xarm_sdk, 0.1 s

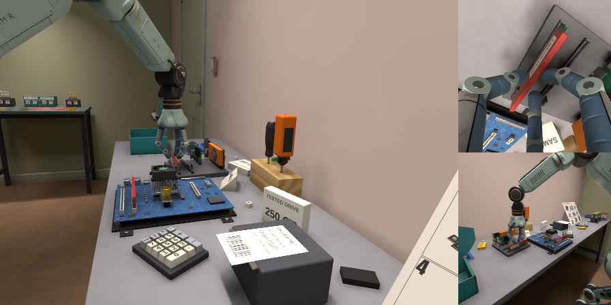R 424 368 66, 4 0 -100, 100 8 3, 23, tips 0 -19 147, 17 10 147, -17 10 146. Base. Camera 293 -525 303, 33 91 -25, 94 -33 4
arm.set_servo_cartesian([423.7, 368.4, 65.8, 178.0, 0.3, 94.7])
arm.set_gripper_position(139)
arm.move_thumb(0.0, -19.5, 146.7)
arm.move_index(17.1, 9.8, 146.8)
arm.move_middle(-16.8, 10.2, 146.3)
base.move(0.0, 0.0, 0.0)

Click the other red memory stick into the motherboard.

arm.set_servo_cartesian([423.7, 368.4, 59.8, 177.9, 0.2, 94.8])
arm.set_gripper_position(137)
arm.move_thumb(0.0, -19.4, 146.8)
arm.move_index(17.2, 9.8, 146.7)
arm.move_middle(-16.9, 10.6, 146.7)
